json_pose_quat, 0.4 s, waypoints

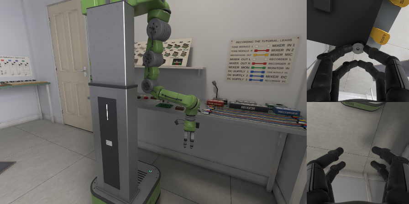R 36 -434 660, 0 0 -100, 98 22 0, 60, tips 18 -38 147, 18 38 147, -18 38 147, -18 -38 147. L 345 671 866, -2 7 -100, -97 -24 0, 20, tips 19 18 146, 18 -18 146, -18 -5 142, -18 6 142. Base. Camera -763 -577 1107, 87 42 -24, 44 -90 2
{"right": {"position": [0.036, -0.434, 0.660], "rotation": [0.001, 0.626, 0.780, 0.000], "gripper": 0.060, "thumb": [0.018, -0.038, 0.147], "index": [0.018, 0.038, 0.147], "middle": [-0.018, 0.038, 0.147], "ring": [-0.018, -0.038, 0.147]}, "left": {"position": [0.345, 0.671, 0.866], "rotation": [0.022, -0.785, 0.618, 0.028], "gripper": 0.020, "thumb": [0.019, 0.018, 0.146], "index": [0.018, -0.018, 0.146], "middle": [-0.018, -0.005, 0.142], "ring": [-0.018, 0.006, 0.142]}, "base": [0.000, 0.000, 0.000]}

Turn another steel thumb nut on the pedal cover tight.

{"right": {"rotation": [0.001, 0.626, 0.780, 0.001], "thumb": [0.018, -0.039, 0.147]}, "left": {"position": [0.360, 0.669, 0.867], "rotation": [0.030, -0.443, 0.896, 0.016], "gripper": 0.005, "thumb": [0.018, 0.009, 0.143], "index": [0.018, -0.003, 0.141], "middle": [-0.018, -0.003, 0.141], "ring": [-0.018, 0.004, 0.141]}}
